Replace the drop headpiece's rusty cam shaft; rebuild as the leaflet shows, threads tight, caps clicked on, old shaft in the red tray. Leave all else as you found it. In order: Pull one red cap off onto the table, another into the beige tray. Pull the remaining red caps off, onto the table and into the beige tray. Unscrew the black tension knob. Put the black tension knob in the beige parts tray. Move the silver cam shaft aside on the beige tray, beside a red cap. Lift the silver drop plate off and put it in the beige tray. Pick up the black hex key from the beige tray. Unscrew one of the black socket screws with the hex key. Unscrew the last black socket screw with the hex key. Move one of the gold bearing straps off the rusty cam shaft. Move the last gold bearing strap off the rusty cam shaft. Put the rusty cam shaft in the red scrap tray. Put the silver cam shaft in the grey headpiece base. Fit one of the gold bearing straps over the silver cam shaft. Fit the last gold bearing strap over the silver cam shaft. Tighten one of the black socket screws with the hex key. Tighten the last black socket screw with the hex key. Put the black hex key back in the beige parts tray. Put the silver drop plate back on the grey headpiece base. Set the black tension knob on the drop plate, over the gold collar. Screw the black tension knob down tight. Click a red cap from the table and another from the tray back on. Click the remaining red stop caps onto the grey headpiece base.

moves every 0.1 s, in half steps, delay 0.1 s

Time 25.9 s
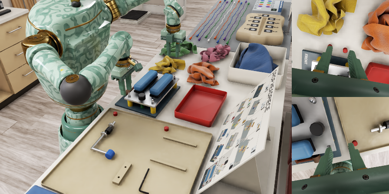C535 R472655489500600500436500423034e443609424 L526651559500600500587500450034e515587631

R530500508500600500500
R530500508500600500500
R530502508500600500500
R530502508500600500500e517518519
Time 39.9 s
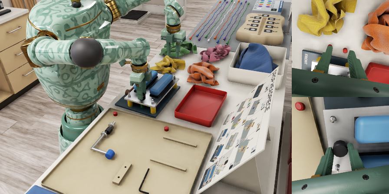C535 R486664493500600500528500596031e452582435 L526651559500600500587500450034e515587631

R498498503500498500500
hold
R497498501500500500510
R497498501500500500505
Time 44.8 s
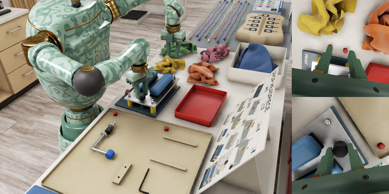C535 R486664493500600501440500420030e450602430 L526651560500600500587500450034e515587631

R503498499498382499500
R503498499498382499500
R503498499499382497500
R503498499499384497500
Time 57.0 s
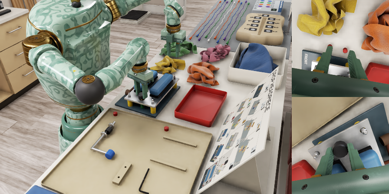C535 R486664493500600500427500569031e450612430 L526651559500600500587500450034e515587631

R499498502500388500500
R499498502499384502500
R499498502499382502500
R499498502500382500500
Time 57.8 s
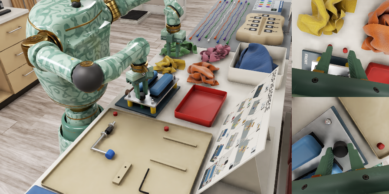C535 R486664493500600500440500420031e451598430 L526651559500600500587500450034e515587631

R499498502498382499500
R499498502498382499500
R499498502497382501500
R499498502497382501500
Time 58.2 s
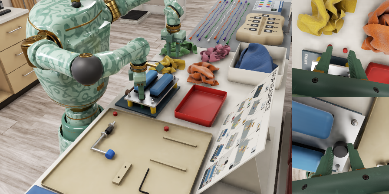C535 R486664493500600500522500403031e451592431 L526651559500600500587500450034e515587631

R499498502498382499500
R499498502498382499500
R499498502498382499500
R499496502498382499500
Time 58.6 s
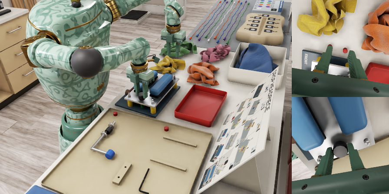C535 R486664493500600500589500454031e451587433 L526651559500600500587500450034e515587631

R499496502498382499500
R499496502500382500500
R499496502500382500500
R499496502500382500500
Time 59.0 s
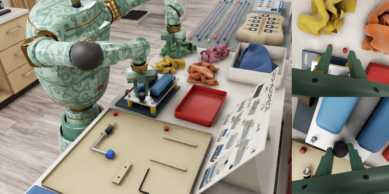C535 R486664493500600500592500539031e451583435 L526651559500600500587500450034e515587631

R500498500500382500500
R500498500500384500500
R500498500500422500500
R499496502500468500500
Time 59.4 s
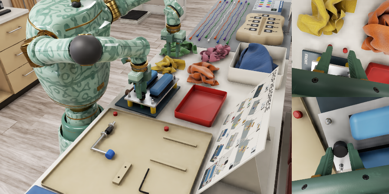C535 R486663493500600500533500594031e451580436 L526651560500600500587500450034e515587631

R500494500
hold
hold
hold
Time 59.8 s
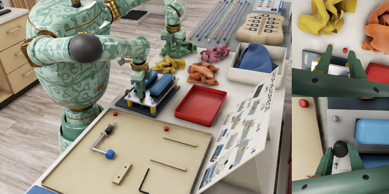C535 R486663493500600500527500596031e451580436 L526651560500600500587500450034e515587631

R498484499
R497472493500506500500
R493472468500524500500
R492482435500546500500
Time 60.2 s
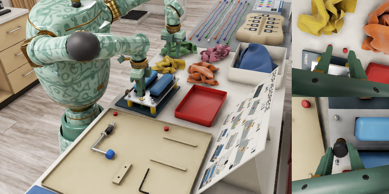C535 R486658490500600500534500594031e448577433 L526651560500600500587500450034e515587631

R490490403500566500500
R485494384500580500500
R484496374500586500500e417504444
R485498372498588499500
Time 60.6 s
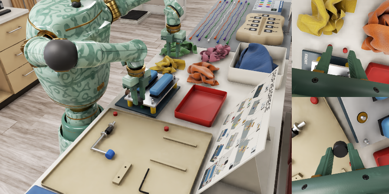C535 R483657467500600501578499562031e432578420 L526651559500600500587500450034e515587631

R485500372497588501500
R484506374499588502500
R484516374500588500500
R486532378498584499500
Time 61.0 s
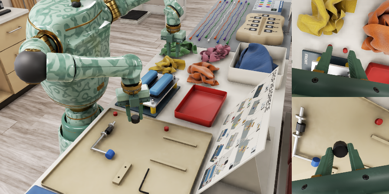C535 R480659440500600501600500502031e416583412 L526651559500600500587500450034e515587631

R488554400497568501500
R491570425497550501500
R495568457498530499500
R498554485
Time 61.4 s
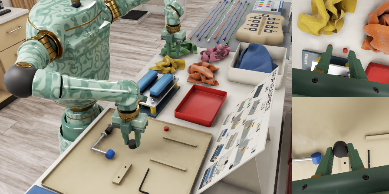C535 R478672424500600500593500464031e412591410 L526651559500600500587500450034e515587631

R499542497498502499500
R500534500
R502520501
hold
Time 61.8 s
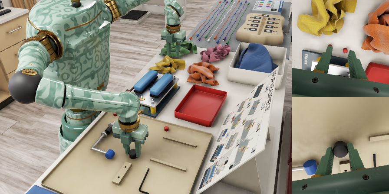C535 R478679423500600500593500463031e413594409 L526651559500600500587500450034e515587631

hold
R500500500500500500513
hold
hold
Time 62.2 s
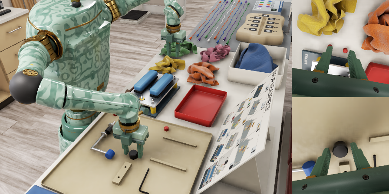C535 R479679423500600500593500463044e414594410 L526651559500600500587500450034e515587631

R499498502
R499496502
R497484501
R498472499
R500464500
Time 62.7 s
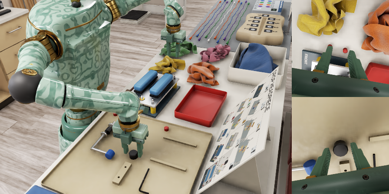C535 R478676423500600500593500463044e413593409 L526651559500600500587500450034e515587631

R496462502e490476501
R482452510
R462444521500502500500
R432454536500504500500e433500491
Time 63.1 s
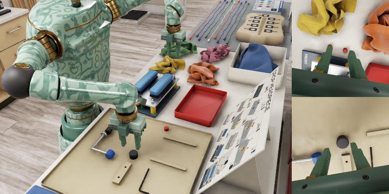C535 R475666425501600500593499462044e407588409 L526651559500600500587500450034e515587631

R408470545502506501500
R398488551502508501500
R398504554501508503500
R408524550501506503500e427544501
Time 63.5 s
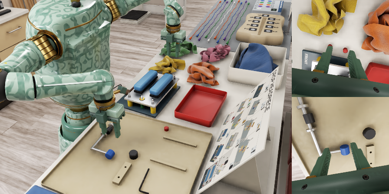C535 R455663435501600500591499458044e389592408 L526651559500600500587500450034e515587631

R422538542e441544502
R451544524500504500500e467534504
R478540510
R493526503 L500500500
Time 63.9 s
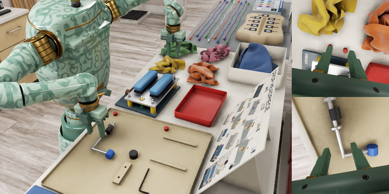C535 R444671441501600500589499455044e381599408 L526651559500600500587500450034e515587631

hold
hold
hold
R509484477502518501477
R522470448502538501500
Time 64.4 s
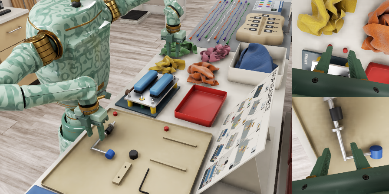C535 R444672441500600500589500454041e381599408 L526651559500600500587500450034e515587630

R536472416500562500500
R546484395499580502500
R552492382499590502500
R552496377498594499500
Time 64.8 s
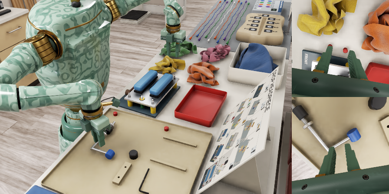C535 R452667422499600501556501417021e383598408 L526651559500600500587500450034e515587631

R551498379498594499500
R552498377498594499500
R552500377498592499500e567496498
R552502377497592501500e580494503
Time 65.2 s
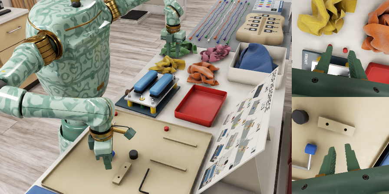C535 R463667396500600501490501400021e395598407 L526651559500600500587500450034e515587631

R551504383496590500500
R546510395496582500500
R532522423496560500500
R518528457496534500500
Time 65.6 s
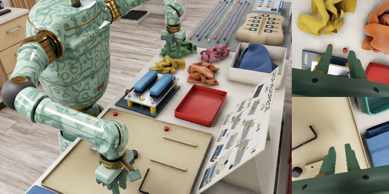C535 R473669373500600501434501425021e414600409 L526651559500600500587500450034e515587630

R507520481
R501508494498502499500
hold
hold
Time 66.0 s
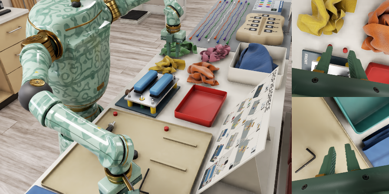C535 R475672369500600500427500432021e417602410 L526651559500600500587500450034e515587630

R490484524500512500509
R478470552500526500500
R463470582500540500500
R453482607500550500500
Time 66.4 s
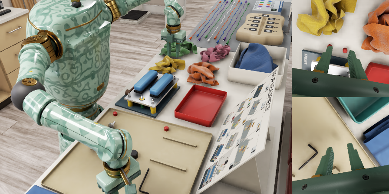C535 R472669376500600500419500441030e406599408 L526651559500600500587500450034e515587630

R446492622501558498500
R447496624503560499500
R446498626502560501500
R447500624502558501500
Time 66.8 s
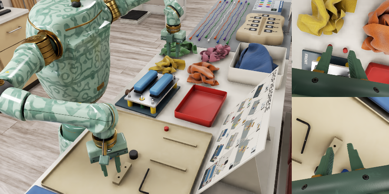C535 R461667401500600499402500479030e388599407 L526651559500600500587500450034e515587631

R444502625503560499500
R446504622504560500500
R448506618503556502500
R451512610502552501500
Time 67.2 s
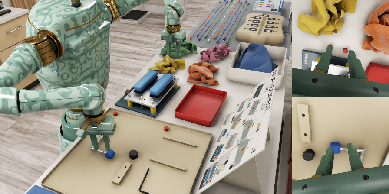C535 R450668427501600499403501522030e380602408 L526651559500600500587500450034e515587630

R466522577502536501500
R481528544503522502500
R490520520
hold
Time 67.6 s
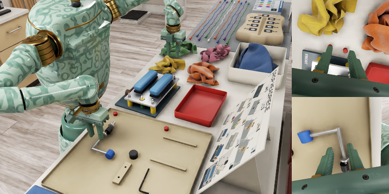C535 R444672441500600499410500544030e381604408 L526651559500600500587500450034e515587630

R499500502501500498500
hold
hold
R503516499500498500500
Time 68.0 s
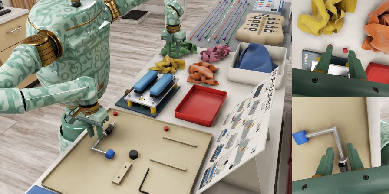C535 R444673441500600500411500545030e380604408 L526651559500600500587500450034e515587630

R505530499e515500498
R503530499
R500522500
hold
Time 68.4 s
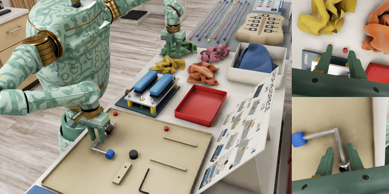C535 R445678441500600500410500544030e383604408 L526651559500600500587500450034e515587631

hold
R500500500
hold
R500500500500500500470
hold
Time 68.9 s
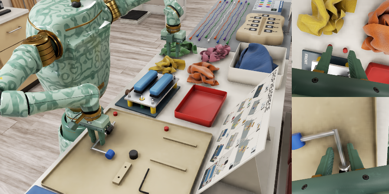C535 R444679441500600500410500544027e383604408 L526651559500600500587500450034e515587631

hold
hold
R499496502
R499484502
R503468499
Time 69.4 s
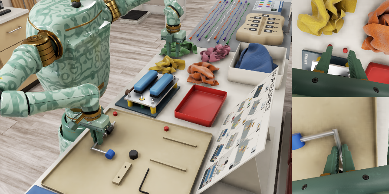C535 R444679441500600500410500544009e383604408 L526651559500600500587500450034e515587631

R515456498500498500500
R535452495500494500500
R567460493500488500500
R594470491500484500500
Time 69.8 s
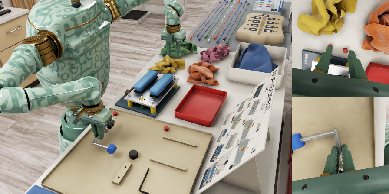C535 R450670440500600500409500541009e389601407 L526651559500600500587500450034e515587631

R609484488498484499500
R612492487498484499500e600486508
R612500487499482497500e596490515
R608508487499482497500e593496520
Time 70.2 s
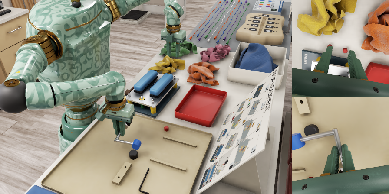C535 R473667438499600500404499529009e411599409 L526651559500600500587500450034e515586630

R592520490499486497500
R573528490499490497500
R539532493499494497500
R513532498
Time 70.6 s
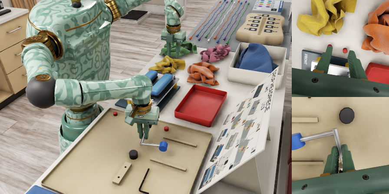C535 R491672436499600500402499520009e425601413 L527651559500600500587500450034e515587631

R500532500
R498528499
R498516499
hold
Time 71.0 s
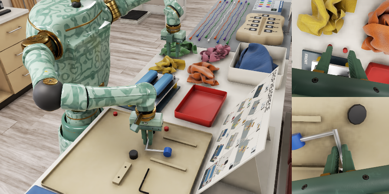C535 R492679436500600500402500520009e426604413 L526651559500600500587500450034e515587631

hold
R498498499500500500521 L496498495500500500540
R500496500 L492498490500500500540
R499484502 L490498485500500500540
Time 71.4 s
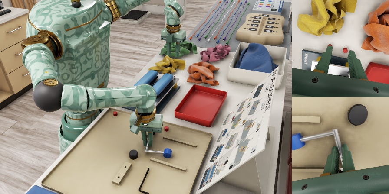C535 R492679436500600500402500520030e425604413 L526651559500600500587500450061e516587630

R499470502 L490500482500500500516
R498460503500492500500 L488500481
R496458511500482500500 L487498478501500498500
R493460528500456500500 L485498475
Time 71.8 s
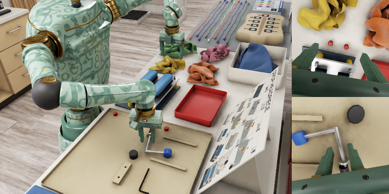C535 R492673436500600500401500516030e425600413 L524651555500600500587500450090e518586625

R489464542500430500500 L482498471
R488474551500414500500 L482504471
R488482556499406502500 L481510473
R487488557499404502500e519474511 L485520475
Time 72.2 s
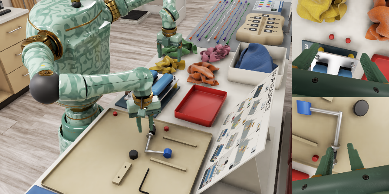C535 R489666445500600500407500464030e426596414 L520652549500600501587500450090e520586619

R485492556500404500500 L487526478
R485496556500404500500 L489530484500500500500
R488498556500406500500 L492530490
R488498556499406502500 L496528495
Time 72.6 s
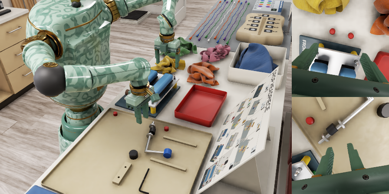C535 R487665457500600499454499411030e430592416 L518658544500600501587500450090e522589614

R487498557499406502500 L497526498
R486500559502404501500 L497524498
R487500557502404501500 L498522499
R486502555499404502500 L498518499
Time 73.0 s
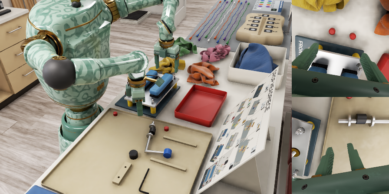C535 R484665469500600499523499403030e437589420 L517663544500600501587500450090e523592613

R486502555499406502500e531480526 L500514500
R488504551502414501500e530484527 L500514500
R490508545502426501500 L499514502
R493518528502452501500 L497512501
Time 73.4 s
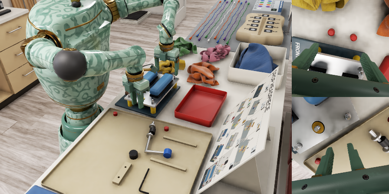C535 R481666481499600499578500438030e443586426 L517667544500600501587500450090e524594613

R496524511500478500500 L500508500
R498518503 L500504500
hold
hold
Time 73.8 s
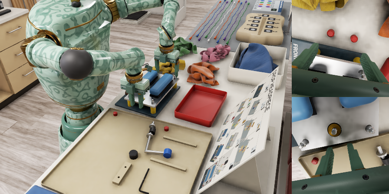C535 R481670483499600499587500451030e445588427 L517669544500600501587500450090e524594613

hold
Re497514493
Re494538487
Re491556483
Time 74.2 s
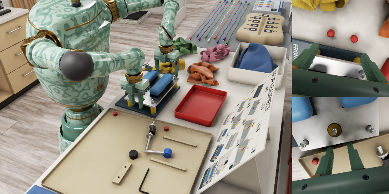C535 R481670483499600499587500451030e444591426 L517669544500600501587500451090e524594613

Re492560486
R499500502500500500500e491560488
R499500502e494542494
Re497518498
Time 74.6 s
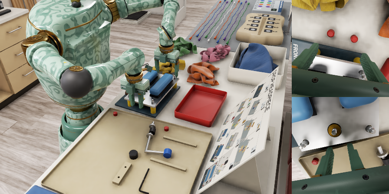C535 R481670483499600499587500451030e443602423 L517668544500600501587500451090e524594613

R498500499
hold
hold
R500498500500500500540 L496500495
R499498502500500500540 L495498492
